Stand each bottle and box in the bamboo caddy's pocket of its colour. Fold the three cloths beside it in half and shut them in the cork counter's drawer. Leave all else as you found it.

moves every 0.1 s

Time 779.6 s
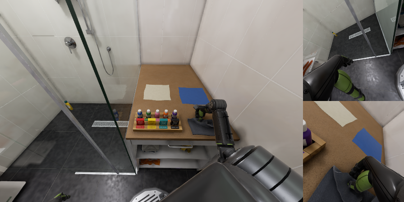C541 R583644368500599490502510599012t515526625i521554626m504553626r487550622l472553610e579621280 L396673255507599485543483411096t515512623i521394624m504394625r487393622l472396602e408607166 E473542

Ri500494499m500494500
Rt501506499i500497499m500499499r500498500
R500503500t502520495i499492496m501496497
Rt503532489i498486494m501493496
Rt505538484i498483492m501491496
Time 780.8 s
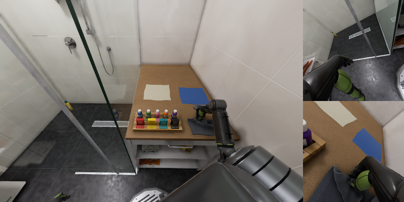C541 R583644368500599490502510599000t514532625i520548625m504546625r487547622l472549610e579621280 L396673255507599485543483411096t515512623i521394624m504394625r487393622l472396602e408607167 E473542

hold
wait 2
R500500501
R500497500501500500500
R500494498503500500500i498481490
R499488496505500500500
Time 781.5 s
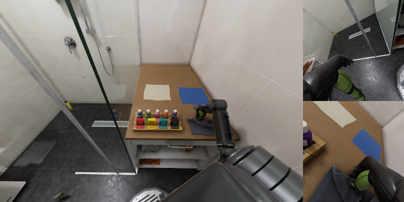C541 R583643368500600491502509600000t514533625i521549625m503546625r487547622l472549610e578622279 L396672255507599485543483411096t515512623i521394624m504394625r487393622l472396602e408607166 E473542

R499483496506499500500
R499484497506499501500i497480490
R499489497504500501500
R500494499
hold
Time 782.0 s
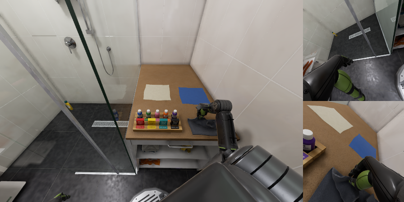C541 R583636367500600500502500600000t513535624i522550625m503548626r487547622l472549610e579622276 L396672255507599485543483411096t515512623i521394624m504394625r487393622l472396602e408607166 E473542

hold
hold
R496496496502500500500
R493493491504500500500
R491490487506500499500
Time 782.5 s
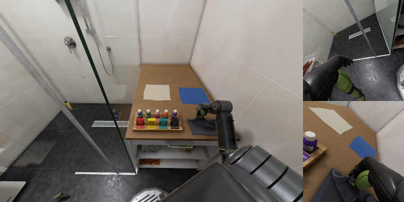C541 R581635365500600502502498600000t513535624i522550625m503548626r487547622l472549610e578623274 L396672255507599485543483411096t515512623i521394624m504394625r487393622l472396602e408607166 E473542

R489487485508500499500
R488487483509500500500
R488490483508500500500t507534484
R488494482509500500500
R488497481510500500500
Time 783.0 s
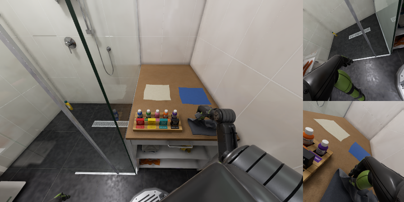C541 R576629358501599517502483599000t512536624i522550626m503548626r487547622l472549610e572627261 L396672255507599485543483411096t515512623i521394624m504394625r487393622l472396602e408607166 E473542

R489501479510500500500e488502459
R490504479510499500500e495496454
R491507479510499501500e497492451
R491509480510500501500e497488451
R492512482510500500500e497485454
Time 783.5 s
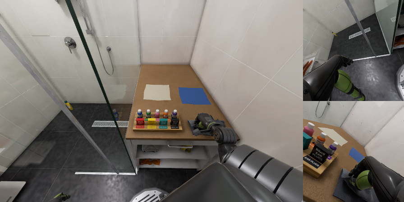C541 R570632346501593537502463593000t512536624i522550626m503548626r487547622l472549610e567625236 L396672255507599485543483411096t515512623i521394624m504394625r487393622l472396602e408607167 E473542

R493514484509500500500e497483459
R494516485508500500500e498483464
R495516486508500500500e499482468
R496513489507500501500e500486476
R497509492505500501500e501490485
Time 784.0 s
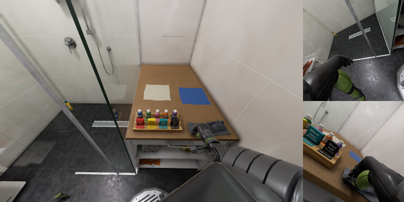C541 R566639338501586551502449586000t512537624i522550626m503549626r487547622l472549610e566616218 L396673255507599485543483411096t515512623i521394624m504394625r487393622l472396602e408607167 E473542

R498505497
hold
hold
hold
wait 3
R500501502
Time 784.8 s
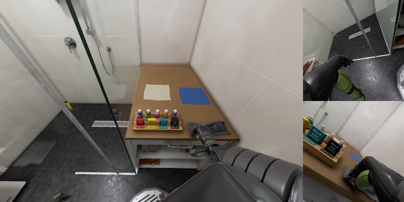C541 R566640337501585553502447585000t512537624i522550626m503549626r487547622l472549610e566615216 L396672255507599485543483411096t515512623i521394624m504394625r487393622l472396602e408607167 E473542

hold
R500500501
hold
hold
R501495505498500500500
R501489510497500500500
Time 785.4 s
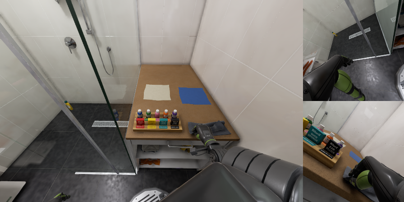C541 R566639338501586552502448586000t512537624i522550626m503549626r487547622l472549610e567615217 L396672255507599485543483411096t515512623i521394624m504394625r487393622l472396602e408607167 E473542

R501483515496499500500e515507521
R501479518494500500500e525505528
R502478519494500500500e530503533
R502478520494500500500e527503536
R501482522494500500500
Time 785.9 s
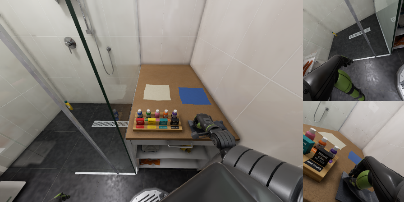C541 R567628348501591542502458591000t512536624i522550626m503549626r487547622l472549610e579618232 L396672255507599485543483411096t515512623i521394624m504394625r487393622l472396602e408607167 E473542

R501485524494500499500
R501489526494500499500
R500492528494500500500
R500494528494500500500
R501494529495500500500
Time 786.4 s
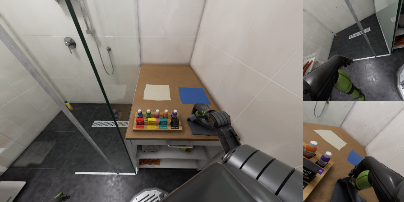C541 R568624361501595532502468595000t512536624i522550626m503549626r487547622l472549610e587619256 L396672255507599485543483411096t515512623i521394624m504394625r487393622l472396602e408607166 E473542

R500494529495500500500
R500495528494500500500
R500496522496500500500
R500496515497500500500
R500497507
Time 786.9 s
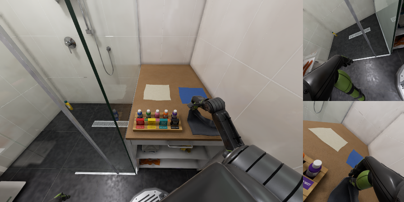C541 R568622373500597524502476597000t512536624i522550626m503549626r487547622l472549610e590616273 L396672255507599485543483411096t515512623i521394624m504394625r487393622l472396602e408607166 E473542

hold
hold
hold
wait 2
R499499499
hold
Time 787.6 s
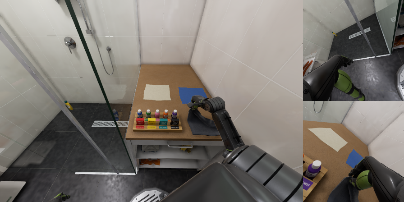C541 R568621373500597524502476597000t512536624i522550626m503549626r487547622l472549610e590616274 L396672255507599485543483411096t515512623i521394624m504394625r487393622l472396602e408607166 E473542

hold
hold
Re496503500
Re484511502
Re472517504
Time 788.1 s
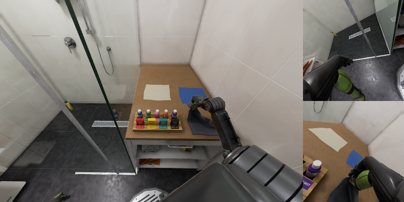C541 R568621373500597524502476597000t512536624i522550626m503549626r487547622l472549610e587618274 L396672255507599485543483411096t515512623i521394624m504394625r487393622l472396602e408607166 E473542

R500499500e466519505
Re464517506
Re470512506
hold
hold
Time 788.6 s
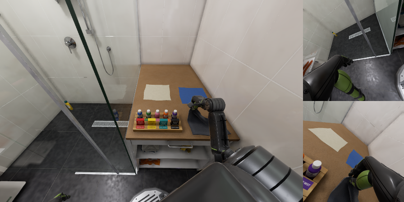C541 R569621373500597524502476597000t512536624i522550626m503549626r487547622l472549610e572625277 L396673255507599485543483411096t515512623i521394624m504394625r487393622l472396602e408607166 E473542

hold
R500501495502500500500
R500503489504500500500
R501505482505500500500
R501506478507500500500
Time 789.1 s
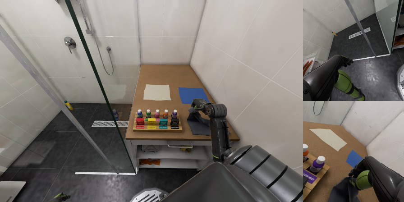C541 R569623367501595530502470595000t512536624i522550626m503549626r487547622l472549610e571627270 L396673255507599485543483411096t515512623i521394624m504394625r487393622l472396602e408607166 E473542

R502507477507500500500
R502508478507500500500e497502459
R501509479507500500500e504497456
R501511480507500500500e508492456
R501514482507500500500e507489456
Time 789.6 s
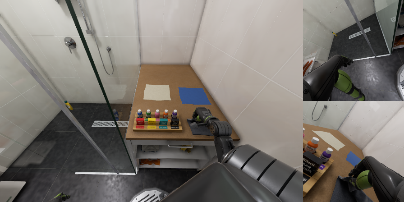C541 R570628356501590543502457590000t512536624i522550626m503549626r487547622l472549610e570627247 L396673255507599485543483411096t515512623i521394624m504394625r487393622l472396602e408607166 E473542

R500515483507500500500e506488459
R500516484507500500500e505487462
R500517484507500500500e504486465
R500518484507500500500e502485468
R500518485507500500500
